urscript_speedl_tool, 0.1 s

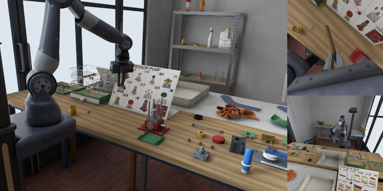R -107 325 1198, -8 98 18, 92 0 40, 11. Base. Camera 1362, 1 30 95, 100 -4 0

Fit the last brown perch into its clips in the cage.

speedl(in_tool([0.234, -0.073, 0.019, -0.13, -0.03, 0.61]), a=5)
rq_move(255)
set_base([0.000, 0.000, 0.00])
